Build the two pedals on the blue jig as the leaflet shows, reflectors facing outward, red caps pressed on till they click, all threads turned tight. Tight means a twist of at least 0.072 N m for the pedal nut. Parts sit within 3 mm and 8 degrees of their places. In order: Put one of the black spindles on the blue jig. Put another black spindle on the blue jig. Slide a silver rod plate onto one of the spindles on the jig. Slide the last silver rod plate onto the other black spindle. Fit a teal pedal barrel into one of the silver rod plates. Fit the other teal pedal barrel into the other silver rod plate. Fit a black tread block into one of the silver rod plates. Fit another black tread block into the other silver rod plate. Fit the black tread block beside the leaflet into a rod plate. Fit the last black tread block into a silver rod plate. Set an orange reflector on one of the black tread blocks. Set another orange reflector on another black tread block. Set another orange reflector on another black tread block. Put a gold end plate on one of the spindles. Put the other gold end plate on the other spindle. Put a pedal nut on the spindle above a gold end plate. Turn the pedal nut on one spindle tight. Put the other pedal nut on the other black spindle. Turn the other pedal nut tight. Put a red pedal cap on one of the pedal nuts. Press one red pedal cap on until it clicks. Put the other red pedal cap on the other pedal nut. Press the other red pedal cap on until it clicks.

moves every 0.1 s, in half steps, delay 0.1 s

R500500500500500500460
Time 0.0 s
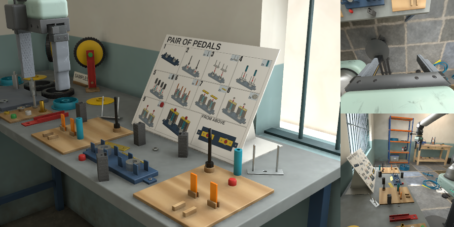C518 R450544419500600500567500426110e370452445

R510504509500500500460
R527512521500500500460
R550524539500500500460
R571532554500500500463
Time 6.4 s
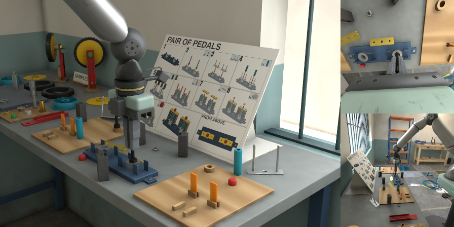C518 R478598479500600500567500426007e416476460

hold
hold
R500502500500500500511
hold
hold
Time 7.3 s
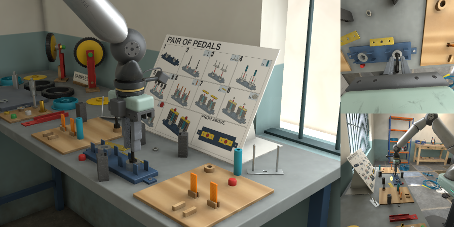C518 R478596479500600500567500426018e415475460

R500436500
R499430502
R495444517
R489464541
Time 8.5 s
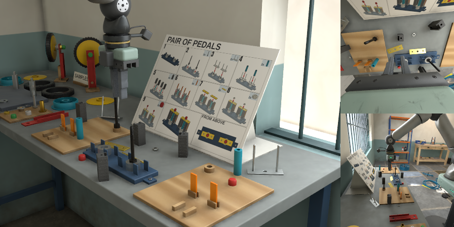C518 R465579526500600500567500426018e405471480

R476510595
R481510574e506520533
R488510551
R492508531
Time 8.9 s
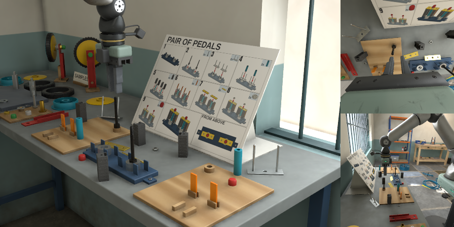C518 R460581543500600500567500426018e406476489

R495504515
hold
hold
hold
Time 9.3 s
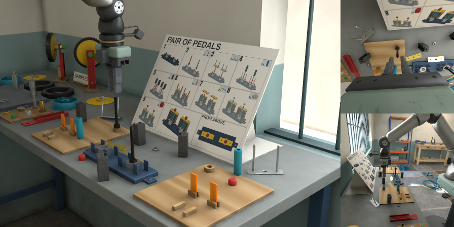C518 R460581545500600500567500426018e406476490

R501524498501500498512
R501548498
R500562500
R500564500
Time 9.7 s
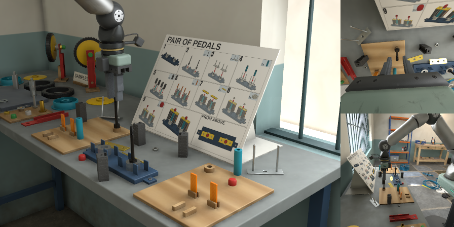C518 R460590545501600500567500426030e408479492

R500554500
R500536500
R500518500
hold
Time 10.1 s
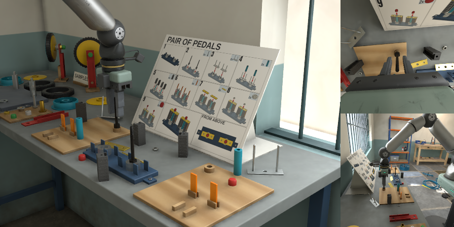C518 R460599545501600500567500426030e411483494

hold
hold
R500500500500500500470
hold
hold
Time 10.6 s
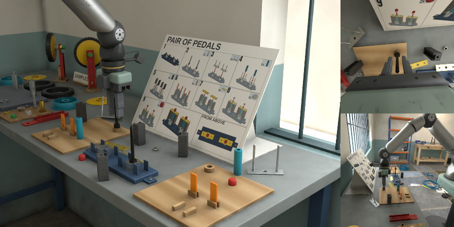C518 R460599545501600500567500426007e411483494

hold
R500488500
R501468498
R500452481
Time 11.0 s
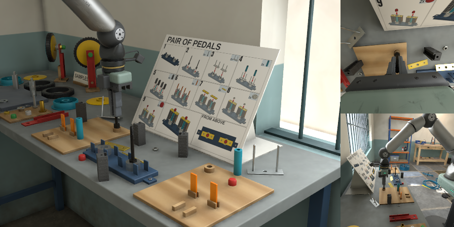C518 R460597545501600500567500426007e410482493

R498446455
R495452425
R495466398
R493482384
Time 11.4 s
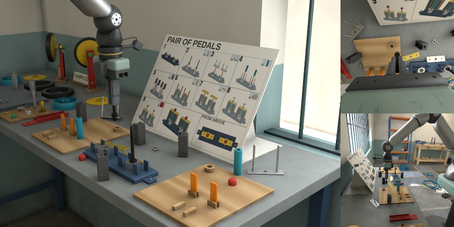C518 R459586533501600500567500426007e404472482

R494496382
R494508395
R495518412
R497524438
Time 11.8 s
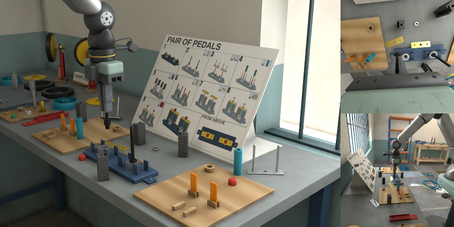C518 R458586508501600500567500426007e401466471

R498526466
R498518487
R499508496
hold
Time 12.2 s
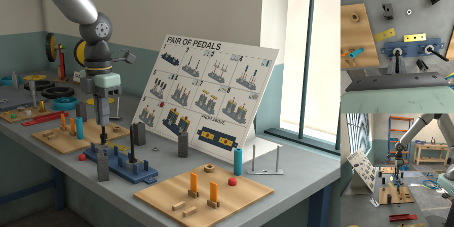C518 R458591501501600500567500426007e403467470

hold
hold
R500512500
R500526500
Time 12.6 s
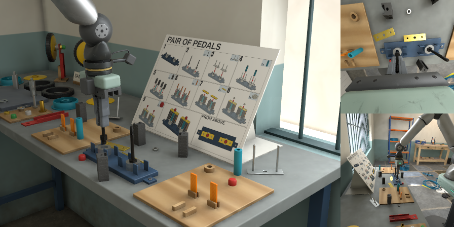C518 R458592501501600500567500426007e404467470

R500528500
R500524500
R500516500
R502510501
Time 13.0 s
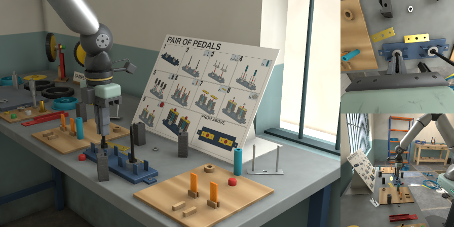C518 R458598501501600500567500426007e407470471

R500504500
hold
hold
R500502500500500500511
hold
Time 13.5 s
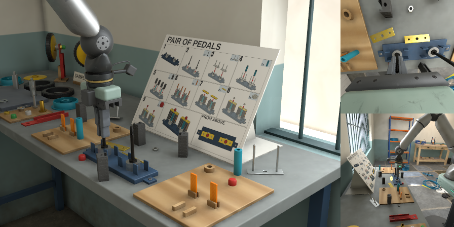C518 R458598501501600500567500426017e407470471

hold
hold
R500488500
R500468500
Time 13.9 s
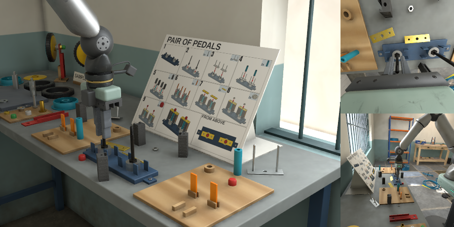C518 R458597501501600500567500426018e406470471

R500448500
R500434500
R507436498500502500500
R520454496503504499500
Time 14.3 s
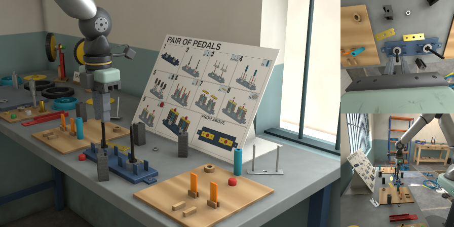C518 R458584501501600500567499425018e399464468

R545476489503506499500
R575490482504510495500e535520484
R598500475504514493500
R612504471507518492500
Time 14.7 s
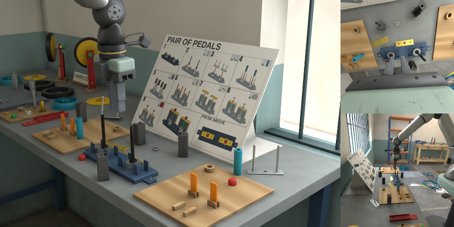C518 R474581497504600503561500421018e405468465

R618508473507520490500
R619510469507522490500
R616512472506524487500
R619514471507526485500
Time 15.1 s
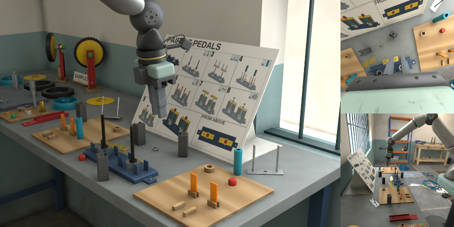C518 R500583491512599507547500411018e418479464

R619516471506524487500
R619516469504524487500
R616518472504522487500
R614518473504520487500
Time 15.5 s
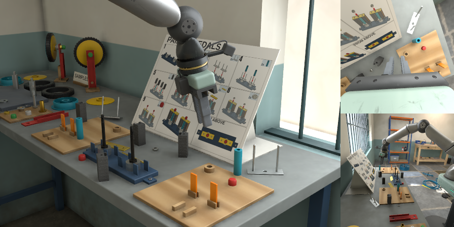C518 R526586485523597507530500405018e431495463

R605520473502518488500
R587518477501512492500
R564516485502508494500
R543514491502506494500
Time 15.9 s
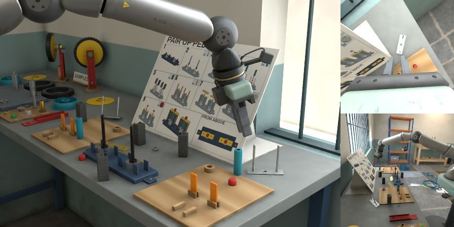C518 R545590480529596506520500402018e440517463

R523508495
R509504499
hold
hold
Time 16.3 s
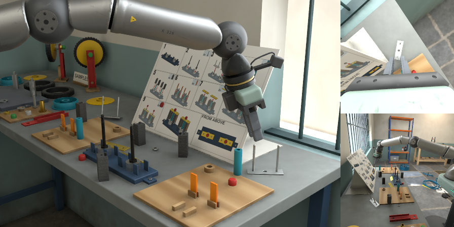C518 R548592479530595506519500402018e442522464

R500516500500502500504
R501534503
R501548503
R500550500
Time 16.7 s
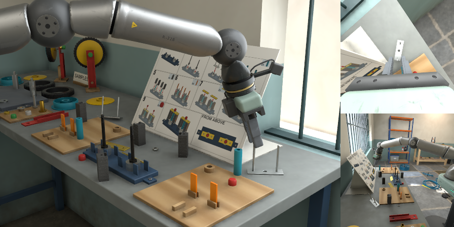C518 R549598479530595506518500402022e443525464

R500542500
R500528500
R500512500
hold
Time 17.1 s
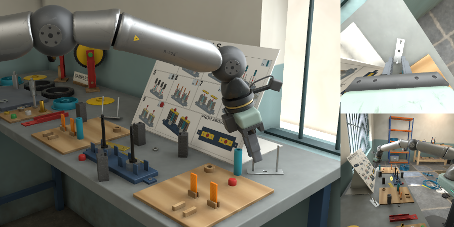C518 R549605479530595506518500402022e443529464

hold
hold
R500500500500500500478
hold
hold
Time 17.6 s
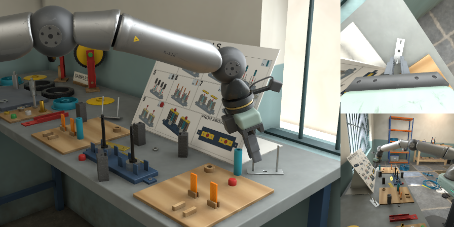C518 R549605479530595506518500402004e443529464

hold
R499488502
R499466502500502500500
R496436499500508500500
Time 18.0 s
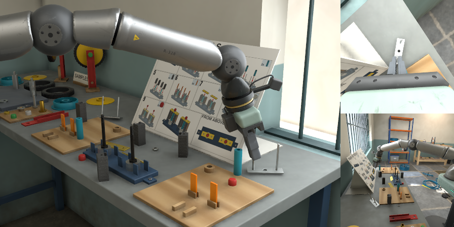C518 R549601479530595506518500402004e443527464

R492408499500514500500
R483390501500518500500
R472386502500520500500
R458392501500524500500
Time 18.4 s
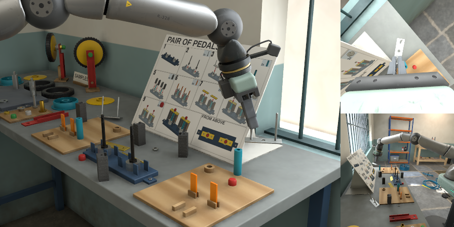C518 R545579479531595502504501400004e438510466

R441404502499526502500
R423420505499526502500
R406438506500528500500
R393462508500528500500
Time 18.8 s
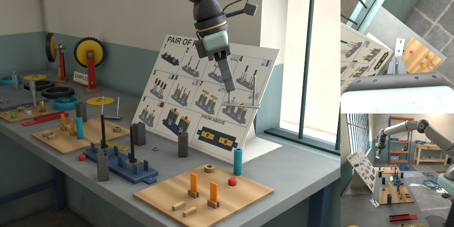C518 R528561480531595495484501401004e423485469

R382484508499528502500
R380504508499528502500
R379520510499528502500
R384532509499526502500
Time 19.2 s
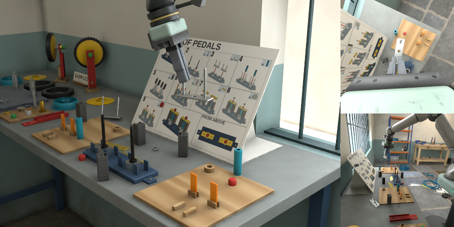C518 R501560482529595489462501407004e403468474

R390542509499524502500
R401546508500520500500
R418542507500516500500e465482505
R442534504499510502500
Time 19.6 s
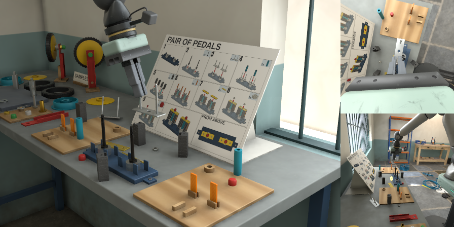C518 R480570483527595484448501414004e391462476

R463526503499506502500
R480518504
R494506500500502500500
hold
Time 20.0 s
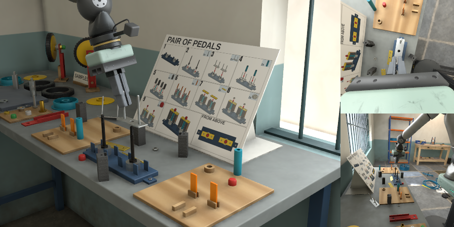C518 R474574483526595483446500416004e390461477

R500500500
hold
R500502500
R500506500501498503500
R500508500
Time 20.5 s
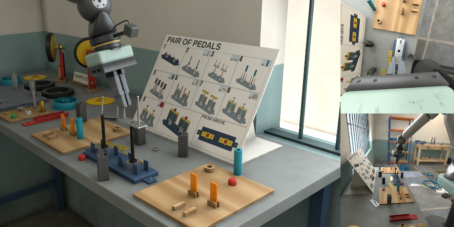C518 R474574483525595484446500416004e391461477

R500508500499500502500
R499510502
R500510500
R500506500
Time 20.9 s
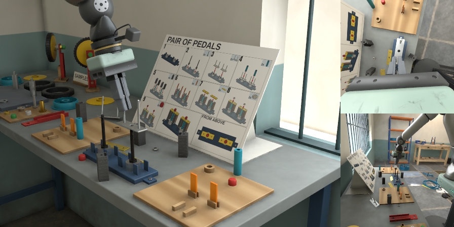C518 R474577483525596484446499416004e392462478

R500502500
hold
hold
R498520499
R498542499
